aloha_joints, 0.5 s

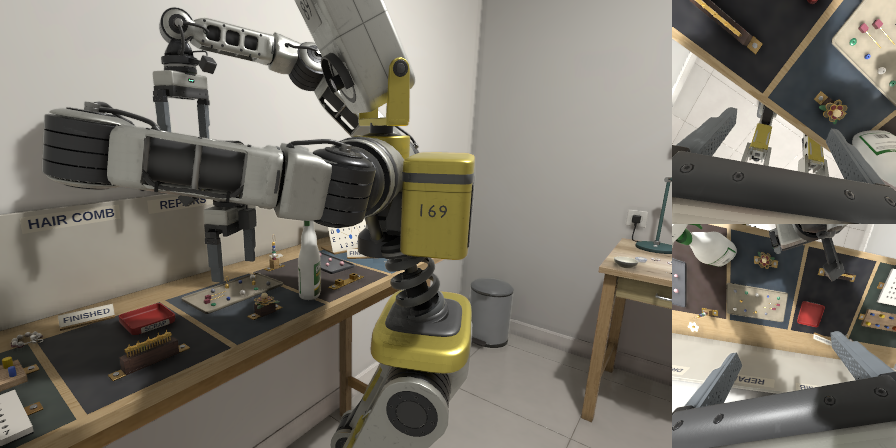R joints 139 -4 -123 51 -32 99 -135, 460 11 403, 0 0 -100, 0 100 0, 110. L joints 103 35 -98 129 98 -83 -86, 307 91 154, 0 0 -100, 4 -100 0, 110. Torso joints 415. Base. Camera -125 729 417, 32 -92 -24, -94 -33 0
[1.802, 0.616, -1.706, 2.246, 1.718, -1.453, -1.495, 1.00, 2.418, -0.078, -2.142, 0.897, -0.561, 1.719, -2.350, 1.00, 0.415, 0.000, 0.000, 0.000]

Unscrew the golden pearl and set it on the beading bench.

[1.773, 0.558, -1.715, 2.219, 1.686, -1.437, -1.514, 0.58, 2.413, 0.073, -2.174, 1.130, -0.621, 1.579, -2.328, 0.61, 0.415, 0.000, 0.000, 0.000]
